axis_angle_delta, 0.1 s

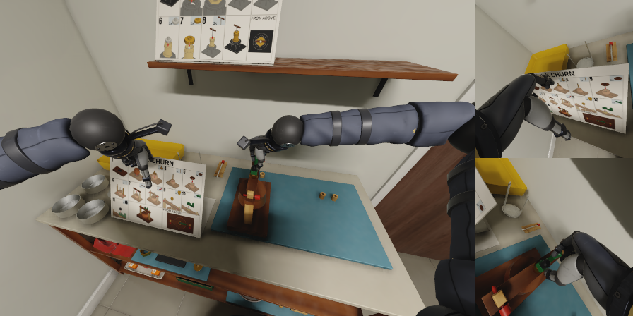R 553 -144 279, 7 1 -100, 98 16 8, 17, tips 15 25 124, 15 69 125, 6 44 73, -10 40 65, -22 40 59. L 521 201 316, 0 0 -100, -96 -26 0, 96, tips 15 13 123, 24 -106 124, 6 -106 125, -10 -40 66, -21 -39 59. Base. Camera 135 -12 648, 77 -12 -63, -15 -99 0

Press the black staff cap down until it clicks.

right position: -0.2 -0.1 0.4; rotation: 0.12 -0.99 0.01 5.5; gripper: 1.6; thumb: 0.0 0.0 0.0; index: 0.0 0.0 0.0; middle: 0.0 -0.1 0.1; ring: 0.0 0.0 0.0; little: 0.1 0.0 0.0
left position: 0.0 -0.1 0.0; thumb: 0.0 0.0 0.0; index: 0.0 0.1 0.0; middle: 0.0 0.0 0.0; ring: 0.0 0.0 0.0; little: 0.0 0.0 0.0
